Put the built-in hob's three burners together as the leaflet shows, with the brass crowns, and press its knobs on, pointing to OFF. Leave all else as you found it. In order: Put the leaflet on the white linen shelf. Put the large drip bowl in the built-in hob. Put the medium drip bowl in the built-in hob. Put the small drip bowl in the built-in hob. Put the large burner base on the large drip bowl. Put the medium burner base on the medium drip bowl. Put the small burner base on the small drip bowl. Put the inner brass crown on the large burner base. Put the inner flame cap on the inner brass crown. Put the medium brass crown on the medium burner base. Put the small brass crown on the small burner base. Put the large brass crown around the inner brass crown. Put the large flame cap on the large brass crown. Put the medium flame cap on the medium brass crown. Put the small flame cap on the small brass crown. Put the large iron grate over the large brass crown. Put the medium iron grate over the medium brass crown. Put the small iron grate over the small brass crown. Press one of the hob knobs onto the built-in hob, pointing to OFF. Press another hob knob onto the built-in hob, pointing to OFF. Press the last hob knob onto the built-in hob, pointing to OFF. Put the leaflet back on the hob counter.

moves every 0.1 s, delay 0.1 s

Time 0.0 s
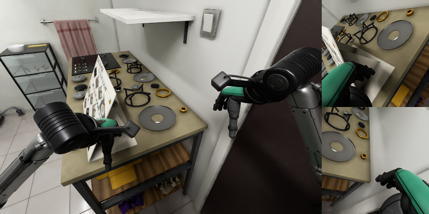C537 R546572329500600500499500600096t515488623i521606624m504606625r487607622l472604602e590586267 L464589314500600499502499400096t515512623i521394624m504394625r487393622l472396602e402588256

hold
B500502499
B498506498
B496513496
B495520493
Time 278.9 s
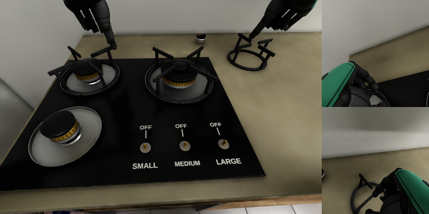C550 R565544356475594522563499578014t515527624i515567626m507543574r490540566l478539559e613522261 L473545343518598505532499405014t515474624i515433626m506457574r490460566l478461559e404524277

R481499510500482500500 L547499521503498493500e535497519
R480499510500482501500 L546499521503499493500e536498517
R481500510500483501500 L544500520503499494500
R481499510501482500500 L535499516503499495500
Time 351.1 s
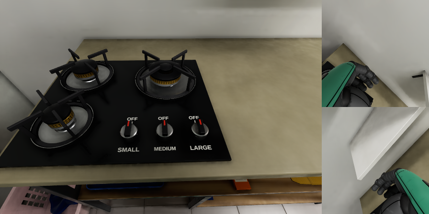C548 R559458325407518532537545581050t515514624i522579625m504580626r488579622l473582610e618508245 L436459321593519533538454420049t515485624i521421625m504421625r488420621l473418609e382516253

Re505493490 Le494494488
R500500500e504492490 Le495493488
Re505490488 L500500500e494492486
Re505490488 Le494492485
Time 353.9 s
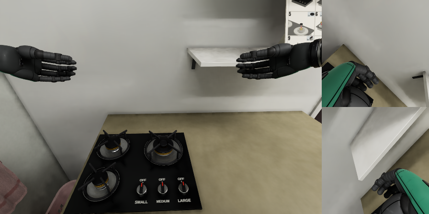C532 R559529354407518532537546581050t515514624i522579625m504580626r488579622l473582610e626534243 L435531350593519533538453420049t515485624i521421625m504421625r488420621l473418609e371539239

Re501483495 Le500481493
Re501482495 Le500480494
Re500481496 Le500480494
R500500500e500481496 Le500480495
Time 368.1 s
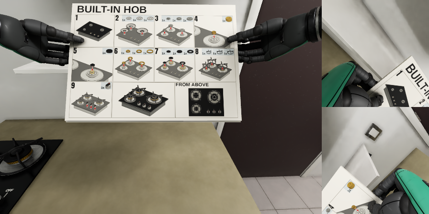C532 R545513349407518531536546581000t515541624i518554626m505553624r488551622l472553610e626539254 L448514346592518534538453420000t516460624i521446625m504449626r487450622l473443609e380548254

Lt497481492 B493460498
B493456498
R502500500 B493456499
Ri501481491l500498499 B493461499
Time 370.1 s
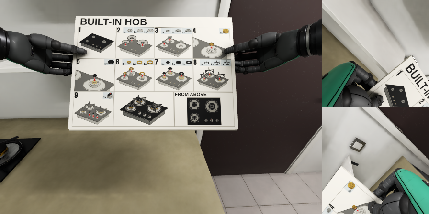C532 R544525349406517530535546582000t515540624i518553626m505553624r488551622l471553609e624540248 L448526346593518533538453420000t516460624i521446625m505449626r487450621l473443609e373549246

R498551500 L498552500
R498551500 L498553501
R499552501 L498552500
R499552501 L499552500
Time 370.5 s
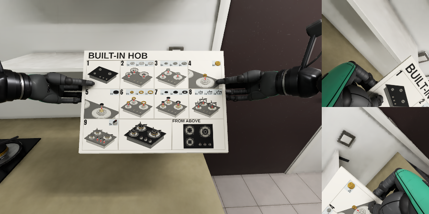C532 R544547349406517530535546582000t515540624i518553626m505553624r488551622l471553609e626542243 L447548346593518533538453420000t516460624i521446625m505449626r487450621l473443609e371546237

R499552500 L499552500
R499552500 L499552500
R499551501499502500500 L498553500
R499551502 L498553500
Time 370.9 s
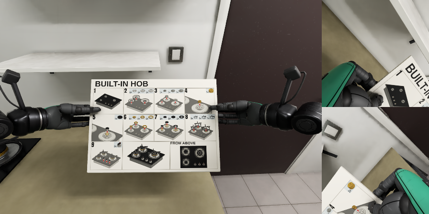C532 R543570349406517530535546582000t515540624i518553626m505553624r488551622l472553609e625545243 L447571346593518533538453420000t516460624i521446625m505449626r487450621l473443609e371549236

R499551501 L498552501
R500551501 L499552501
R500550501 L499551500500500501500
R500544502 L499545500e505517504
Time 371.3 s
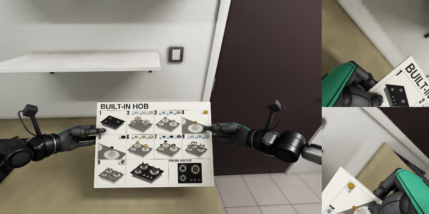C532 R543593349406517530535547581000t514540624i518553626m505553624r488551622l472553609e624553246 L446594346593517533538453420000t516460624i521446625m505449626r487450621l473443609e373559237

R500536502 L498536500t495482492m500511493
R500525501t499519492i501481492r500498499l502498499 L498526501
R501517501 L499518500
R501513501i500484493 L499515500498500502500
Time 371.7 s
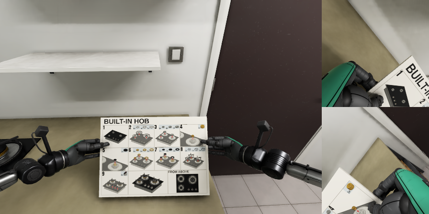C532 R542606349406517530534546582000t516539624i521552626m505552623r488551621l473552609e622559248 L446606347593517533537455419000t516462624i521449625m507451625r488451621l473443609e375563239

R500509505499501499500t496522491i498489495 Lt502475489i499510495m498506497r500501500
hold
Ri500487494l501499500
hold
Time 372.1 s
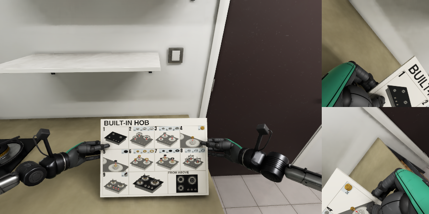C532 R542606350406516530534545582000t517538624i521551625m505552623r487550621l473552609e622560249 L446607347593517533538455419000t520463624i521449624m505451625r487451621l473443609e375563240

Ri499488495
Re498508498
Re497512496
Rt494523490i497490496m499499499e496514495 Lr501503499
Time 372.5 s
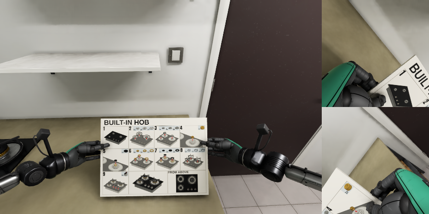C532 R543607350406516530535545582000t518538625i523551625m505552623r487550621l474553609e621562248 L446607347593518533538455419000t521462624i521449624m505451625r487451621l473443609e375563240

Re496516494
R499507504e495518493
R499507504i498488495m500499500l500498499e493521491
Ri499487494e491525490
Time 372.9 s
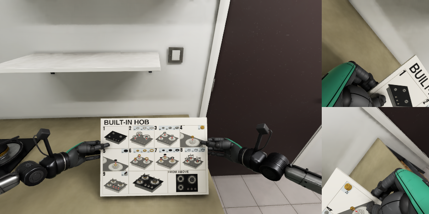C532 R543607350406516531535545582000t517538624i521552626m503552623r487551621l474553609e620568245 L446607347593518533538455419000t521462624i521449624m505451625r488451621l473443609e375563240

Rt494522491l500498499e489528488
Ri498488495e486531487
R499506504499500499500i497490496e481534486
Re477537486
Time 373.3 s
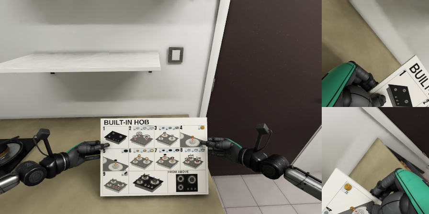C532 R543607350406517531535545582000t517538624i522552625m504552623r487551621l473553609e615579239 L446608347593518533538455419000t521462624i521449624m505451625r488451621l473443609e375563240

R500506503t496511496i500495498r500499500l500499500e479530489 Lt498487496i499505498m500503499r500501499
R501506503t501500500i501500500m500499500r500499500l501500500e488516494 L498507504t500499500i500501500m500501500r500501500
Rt500499500i501501500m500501500r500501500l500501500 Lt500501500i500499500m500499500r500499500l500499500
Rt500499500i501502500m500502500r500502500l500502500 Lt499501500i500498500m500498500r500498500l500498500
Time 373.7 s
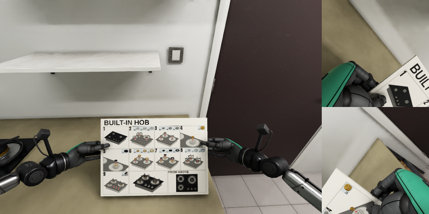C532 R543608350407517531536546582001t518536625i523552626m504552623r487550622l474553609e610587236 L446608346593518533538454419000t523465625i521449624m505451625r488451621l473443609e375563240

Rt499500499i500503500m500504500r500503500l500503500 Lt498500499i500497500m500497500r500497500l500497500
Rt500499499i500503500m500504500r500503500l500503500 L499499501t499501499i500496500m500497499r500498499l500496500
R506498499t499493499i500511500m500509501r500510499l499511500 L493499499t497507499i500490501m500487500r500487500l500492500
R516499500t498487499i499515500m500515501r500516500l499513500 L483500499500499500500t495514499i500485501m500482500r500481500l500490500
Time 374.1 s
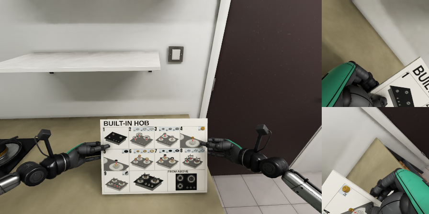C532 R543608349407517531536546581006t517534624i523555625m504556623r487554622l473557609e610586235 L446609346593519533538453420005t521467624i521446624m505447625r488447621l473439609e375562238

R524499500t498485500i499518500m500517501r500519500l500516500 L474499499t495515500i500483501m500481501r500480500l500488501
R530497499500499500500t499491500l500511500 L470498497t496509500i500488500l500489500
R528493495i499506500m500506501l500507500 L472493494t498503501i500493500
R521488492 L480488490
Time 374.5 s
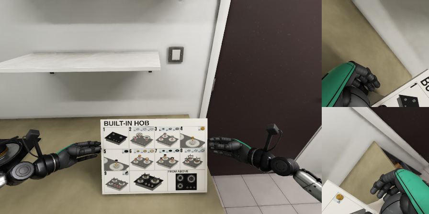C532 R554608349407518531536546581039t515520624i522574626m504574625r487574622l473575610e614580232 L434609345592519534538453420039t516481624i521428625m504427626r487426621l473425609e374561233

R513485489 L487485488
R511485489 L490485487t500499500
R510485489 L490485488
R510486490 L492485488
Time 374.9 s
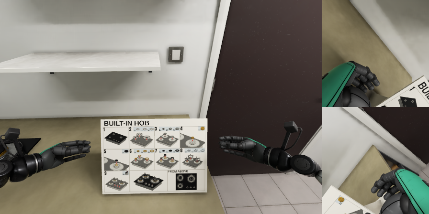C532 R561601345407518531536546581040t515519624i521574625m504575625r487575621l472576610e618575227 L428603340592519534539454420040t515481625i521426625m504426626r487425621l473423609e371553227

R508486490e505490489 L494485488
R506488492e504492491 L494488490
R503494495 L495493494
R501498499
